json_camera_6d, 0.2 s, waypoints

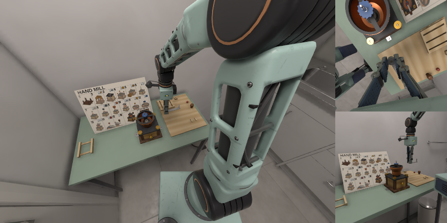R -9 -12 650, 0 63 78, -9 -77 63, 19. Base. Camera 691, 0 -64 -77
{"arm": {"position": [-0.009, -0.012, 0.650], "rotation": [-0.996, 0.073, -0.057, -0.092, -0.772, 0.628], "gripper": 0.019}, "base": [0.000, 0.000, 0.000]}

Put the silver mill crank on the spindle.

{"arm": {"position": [-0.053, -0.020, 0.622], "rotation": [-0.996, 0.072, -0.060, -0.094, -0.770, 0.631], "gripper": 0.000}, "base": [0.000, 0.000, 0.000]}
